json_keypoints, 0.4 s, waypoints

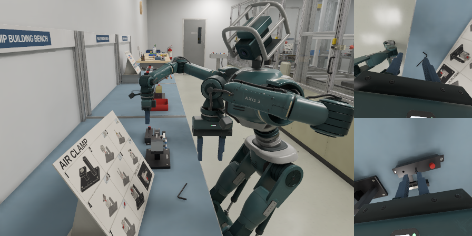R 476 -264 102, 0 0 -100, -26 -97 0, 21. L 382 358 180, 1 0 -100, 98 -21 1, 50. Base. Camera 661 1001 517, -25 -92 -30, -97 26 0
{"right": {"points": [475.6, -264.6, 222.5, 481.3, -244.6, 102.6, 470.9, -283.9, 102.4]}, "left": {"points": [381.1, 357.9, 300.4, 416.5, 350.6, 180.7, 348.2, 365.6, 180.0]}, "base": [0.0, 0.0, 0.000]}

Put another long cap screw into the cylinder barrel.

{"right": {"points": [476.2, -272.0, 211.3, 480.8, -251.8, 91.4, 472.5, -291.6, 91.3]}, "left": {"points": [381.1, 357.9, 300.5, 416.4, 350.6, 180.8, 348.2, 365.6, 180.1]}}
